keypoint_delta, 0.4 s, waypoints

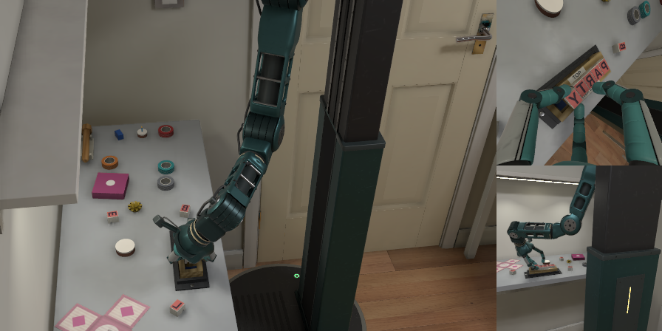R -101 1197 1169, -12 83 55, 82 -23 52, 37, tips 0 -24 152, 28 16 153, -20 12 153. Base. Camera 1258, 2 62 78, 100 -3 0

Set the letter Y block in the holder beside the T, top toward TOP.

R492504501524500509499503493t500505498i501500500m506496497 B500500500
